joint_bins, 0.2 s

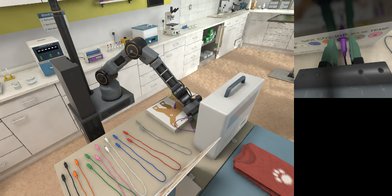R joints 64 46 94 -124 27 -38, 272 -604 117, 0 -85 -53, -100 1 0, 26. Torso joints 575. Base. Camera -299 -886 699, 49 65 -58, 75 -65 -8

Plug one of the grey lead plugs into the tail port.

128 127 129 130 128 126 72 128 128 128 128
